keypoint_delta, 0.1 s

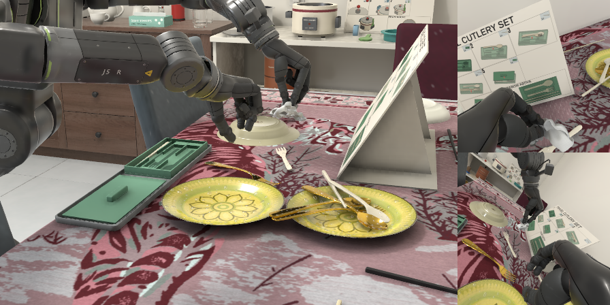R 13 309 1048, 22 94 26, 60 -34 72, 25, tips 15 27 124, 24 67 125, 6 67 125, -10 40 66, -22 39 60. L 132 318 1284, -4 96 -27, -100 -2 8, 0, tips 16 -38 126, 25 -49 125, 7 -47 126, -10 -43 56, -22 -42 51. Base. Camera 1197, 0 32 95, 100 1 0

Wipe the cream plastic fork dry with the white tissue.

R500500500497502497503499503t500501500i500500500m500500500r500500500l500500500 L493520447507502509507502512t500487496i498506498m499505497r500500500l501501500 B500500500
